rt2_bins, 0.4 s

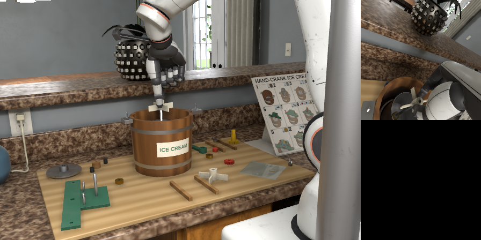R 661 100 232, 1 -1 -100, 85 -53 1, 4, tips 22 49 177, 22 86 178, 9 64 89, -15 61 80, -31 60 73. Base. Camera -346 516 430, 88 -42 -24, -44 -90 -3

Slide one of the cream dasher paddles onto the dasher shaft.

0 128 128 119 128 128 128 255 128 128 128 128 128 128 128 128 128 128 128 128 128 128 128 128 128 128
